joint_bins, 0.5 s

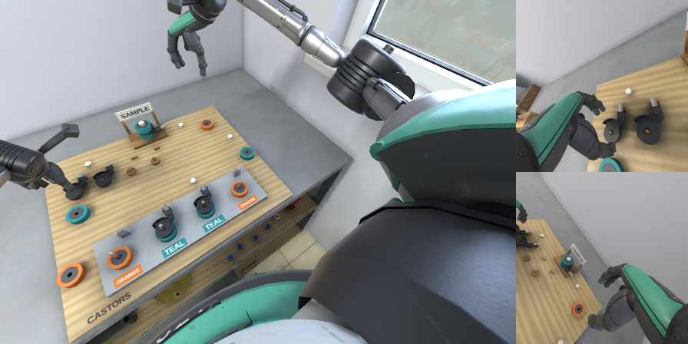R joints 75 41 -54 75 69 -71 1, 644 -223 265, -1 1 -100, 90 43 0, 62, tips 15 8 124, 24 85 125, 6 85 126, -10 40 66, -22 39 60. L joints 55 31 -59 78 23 -74 68, 622 197 66, 0 -1 -100, -90 -43 0, 62, tips 15 -8 124, 24 -85 125, 6 -85 125, -10 -40 66, -21 -39 60. Torso joints 289. Base. Camera 96 -45 554, 45 -36 -81, -58 -82 5

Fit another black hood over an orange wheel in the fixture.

132 120 129 109 129 129 117 166 128 128 128 128 128 128 128 128 128 128 128 128 128 128 128 127 127 127 125 127 130 128 165 128 128 128 128 128 128 128 128 128 128 128 128 128 128 128 128 128 128 128
